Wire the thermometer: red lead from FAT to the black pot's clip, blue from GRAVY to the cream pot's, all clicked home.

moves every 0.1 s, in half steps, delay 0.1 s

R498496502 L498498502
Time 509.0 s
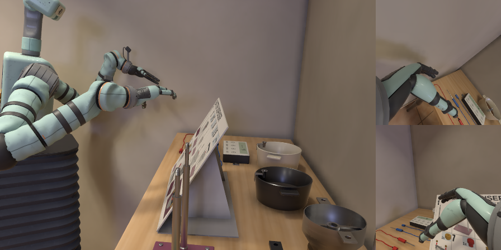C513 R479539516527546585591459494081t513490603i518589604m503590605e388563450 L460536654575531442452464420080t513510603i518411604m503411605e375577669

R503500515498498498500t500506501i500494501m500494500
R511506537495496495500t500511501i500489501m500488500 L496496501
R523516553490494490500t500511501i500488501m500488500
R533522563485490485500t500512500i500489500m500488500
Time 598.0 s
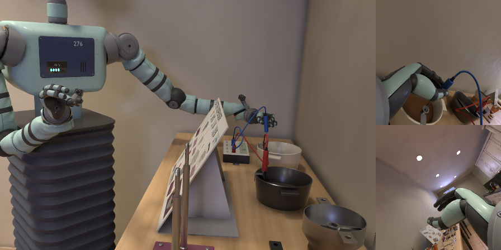C513 R439525433581486443445448435026t513520604i518559606m504559605e361575509 L576564561483511402402504517009t514474605i518453606m504451606e488552613

hold
L496494501
hold
hold
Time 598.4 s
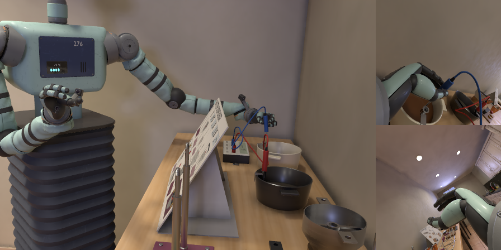C513 R439525433581486443445448435026t513520604i518559606m504559605e361575509 L576564561483511402402504517009t514474605i518453606m504451606e488552613

L496488501t499478492i499513495
L494476501
L493470503
L493466503
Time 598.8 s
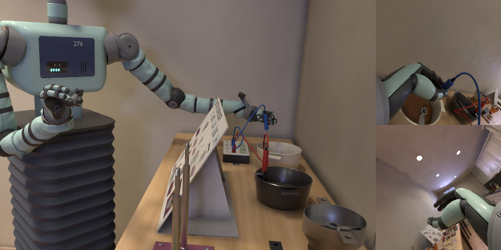C513 R439525433581486443445448435026t513520604i518559606m504559605e361575509 L575560562483511402402504517010t513474605i518453606m504450606e487552615

L493468503
L494470501
L494476501t500479492m500509495
L496484501
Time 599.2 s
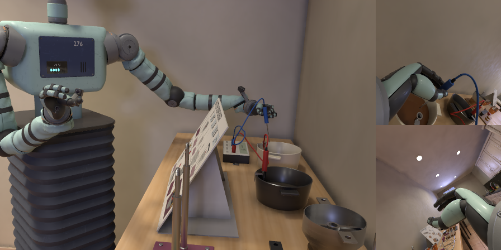C513 R439525433581486443445448435026t513520604i518559606m504559605e361575509 L575555562483511402402504517010t512474605i518453606m504450606e487551618

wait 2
L496496499
hold
L496496499500500502500
L494496499501500506500
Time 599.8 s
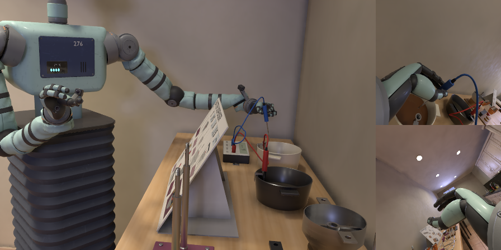C513 R439525433581486443445448435026t513520604i518559606m504559605e361575509 L575554562483511402402504517010t512474605i518453606m504450606e487551618

L492496500502500509500
L490496500502500511500
L490498500502500511500
L492498499500500508500
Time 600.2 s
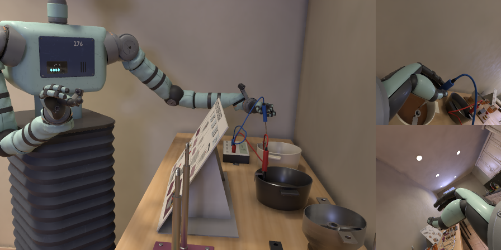C513 R439525433581486443445448435026t513520604i518559606m504559605e361575509 L573554562482511402402497517010t512474605i518453606m504450606e486550621

L494496499501500506500
hold
hold
L498498502
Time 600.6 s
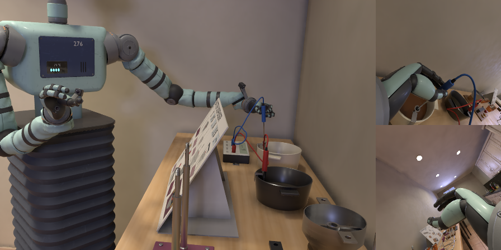C513 R439525433581486443445448435026t513520604i518559606m504559605e361575509 L573554562482511402402493517010t512474605i518453606m504450606e486549622

L497500504
L498504502
L498506500500500502500
L500508498501500504500
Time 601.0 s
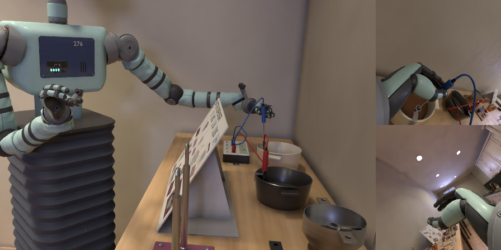C513 R439525433581486443445448435026t513520604i518559606m504559605e361575509 L573556562482511402402493517010t512474605i518453606m504450606e486549622

L504510499501500506500
L506512499502500511500
L507514497504500513500
L507516497504500511500
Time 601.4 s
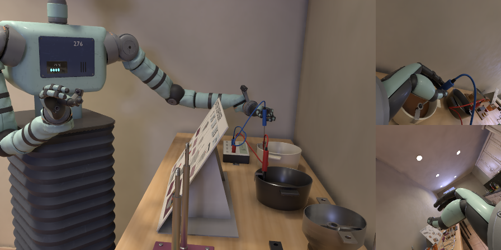C513 R439525433581486443445448435026t513520604i518559606m504559605e361575509 L575559562481511402403486517010t512474605i518453606m504450606e488548620

L506516499502500509500
L502516498
L498514500
L496510499
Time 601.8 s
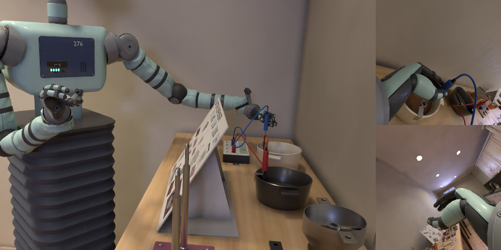C513 R439525433581486443445448435026t513520604i518559606m504559605e361575509 L576563561480511403403481517010t512474605i518453606m504450606e490548618

hold
hold
hold
hold
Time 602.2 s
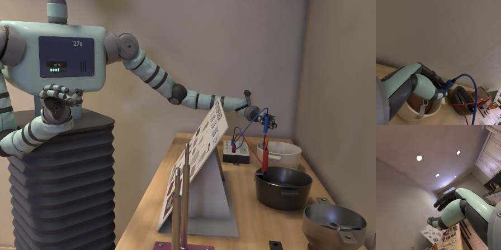C513 R439525433581486443445448435026t513520604i518559606m504559605e361575509 L576564561480511403403481517010t512474605i518453606m504450606e490548617

hold
L496502501
L496506501t502472487i498518491m500512494
L496512499t502470486i498519491m500513494
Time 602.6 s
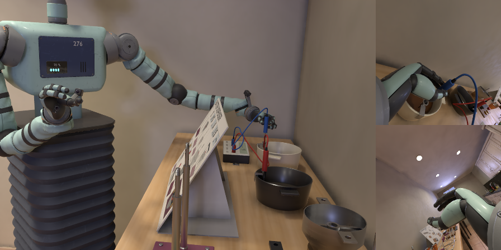C513 R439525433581486443445448435026t513520604i518559606m504559605e361575509 L576565561480511403403481517009t512474605i519453606m503450605e490548617

L498516500
L498524500t501469486i497519491m501513494
L498530500
L498528500
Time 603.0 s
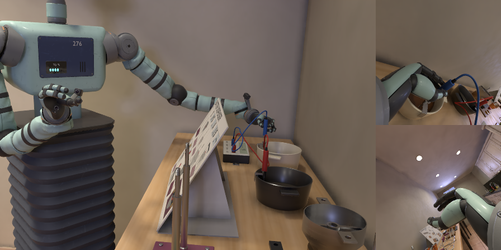C513 R439525433581486443445448435026t513520604i518559606m504559605e361575509 L576569561480511403403481517009t512474605i517453605m502450605e490549615

L496528499i500518491m502514493
L496524499
L496518499
L496514499m500512494
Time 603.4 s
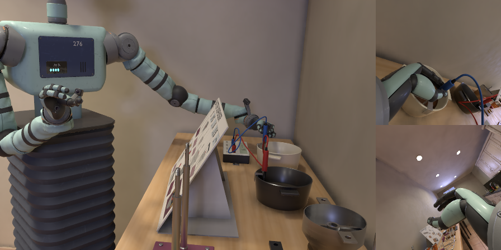C513 R439525433581486443445448435026t513520604i518559606m504559605e361575509 L576574561480511403403481517009t512474605i516454605m504451605e491550612

L496512499
hold
L498508500
L498504500
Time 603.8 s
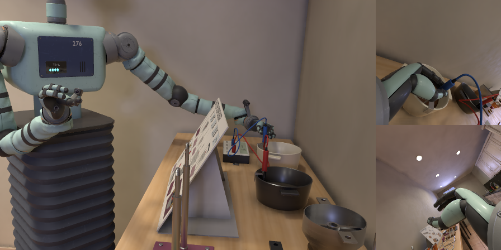C513 R438525433581486443445448435026t513520604i518559606m504559605e361575509 L576574561481511402403481517009t512474605i517454605m504451605e491549611

L496502499
L498502500
hold
L496502499
hold
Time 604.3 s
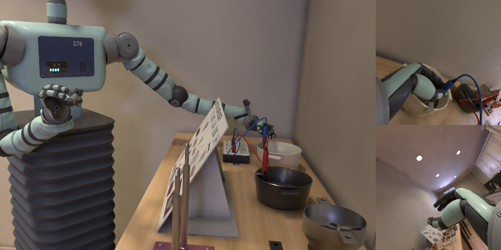C513 R439525433581486443445448435026t513520604i518559606m504559605e361575509 L576574561481511403403481517009t512474605i517454605m504451605e491550612

hold
L496498501
L496496501t501476490i500513494m500509495
Lt500492498i500505499m500503499
Lt500501500i500499500m501500500
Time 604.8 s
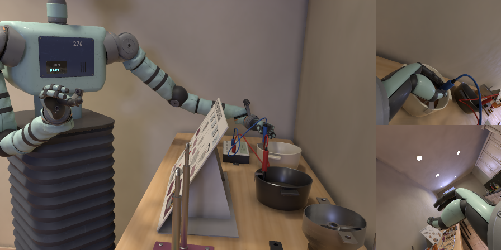C513 R439525433581487443445448435026t513520604i518559606m504559605e361575509 L576574561480511403403481517010t511474605i517453605m503450605e490550612

Lt500501500m500499500
Lt500502500i500499500m500499500
Lt500502500i500498500m500498500
Lt500505499i499493499m500495499
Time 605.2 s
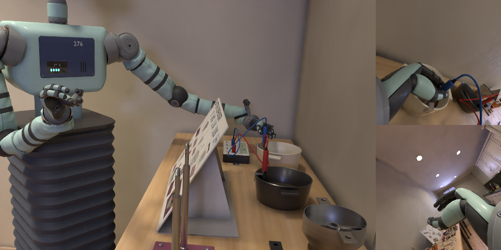C513 R439525433581486443445448435026t513520604i518559606m504559605e361575509 L576574562480511403403481517014t512477605i517451606m504448606e490550613

Lt501505499i500489499m500492499
Lt501503500i501492500m500495500
hold
L497494504t501499500
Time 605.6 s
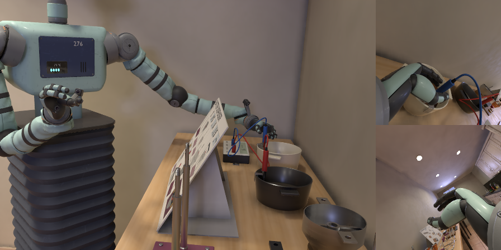C513 R439525433581486443445448435026t513520604i518559606m504559605e361575509 L576574562480511403403481517027t512481604i517441605m504441605e490550613

L500490520
L503486539t500499500
L501480551
L499472561502500500500
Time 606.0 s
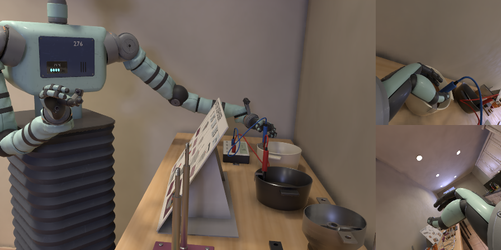C513 R439525433581486443445448435026t513520604i518559606m504559605e361575509 L577572567480511403403481517026t513480604i518441606m504441606e491548615

L493460568510500500500
L487448569519500497500
L482440564525500497500
L481434557529500495500e479448579
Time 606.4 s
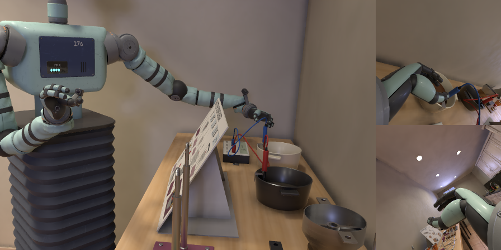C513 R439525433581486443445448435026t513520604i518559606m504559605e361575509 L575564582481521404403480515026t513480605i518441606m504441606e487542629

L481432545527500497500
L482434531523500498500
L486440518517502497500
L490450508513502498500
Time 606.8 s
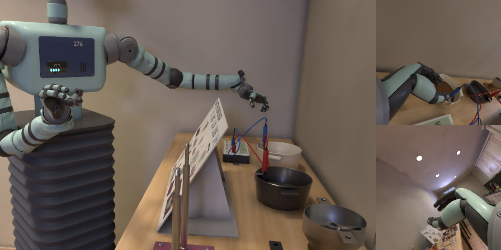C513 R439525433581486443445448435026t513520604i518559606m504559605e361576509 L572551591482540410403479510026t513480605i518441606m504441606e484530642

L495470503
L498488502502500500500
L498496500
hold
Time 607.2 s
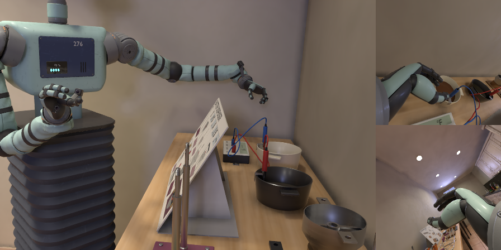C513 R439525433581486443445448435026t513520604i518559606m504559605e361576509 L572546592482544412403479510026t513480605i518441606m504441606e484527644

hold
hold
hold
hold
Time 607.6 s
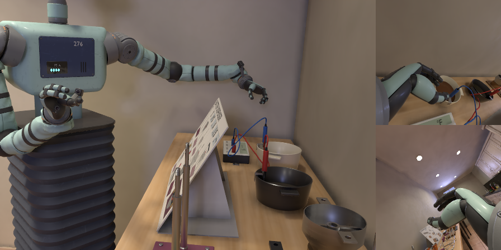C513 R439525433581486443445448435026t513520604i518559606m504559605e361576509 L571546592482544412403479510026t513480605i518441606m504441606e484527644

hold
hold
hold
hold
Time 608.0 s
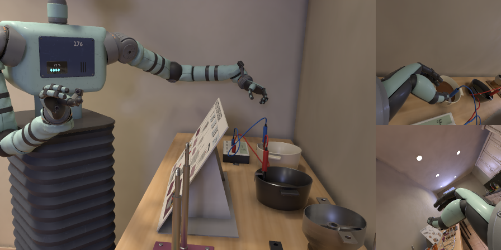C513 R439525433581486443445448435026t513520604i518559606m504559605e361576509 L571546592482544412403479510026t513480605i518441606m504441606e484527644

done
